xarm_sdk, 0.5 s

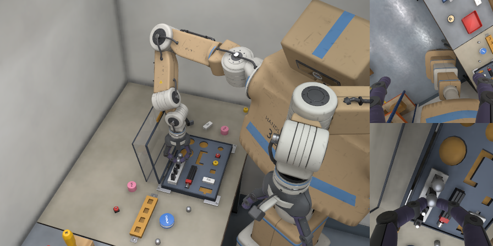R 147 -431 79, 0 0 -100, -80 60 0, 11, tips 0 -14 145, 0 14 146. L 378 143 581, 2 0 -100, 0 -100 0, 126, tips 0 75 146, 0 -74 147. Base. Camera 766 337 1275, -46 -53 -71, -75 66 -1
right.set_servo_cartesian([147.2, -430.8, 79.0, -179.9, 0.1, -126.7])
right.set_gripper_position(77)
right.move_thumb(0.0, -13.6, 145.3)
right.move_index(0.0, 14.3, 146.1)
left.set_servo_cartesian([377.5, 143.1, 581.2, 179.8, -1.0, -0.1])
left.set_gripper_position(850)
left.move_thumb(0.0, 74.5, 146.0)
left.move_index(0.0, -74.1, 146.5)
base.move(0.0, 0.0, 0.0)

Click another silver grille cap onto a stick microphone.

right.set_servo_cartesian([146.6, -431.3, 69.0, -179.9, 0.0, -126.7])
right.set_gripper_position(1)
right.move_thumb(0.0, 10.1, 132.7)
right.move_index(0.0, -20.4, 125.7)
left.set_servo_cartesian([377.5, 143.5, 581.2, 179.7, -1.0, 0.0])
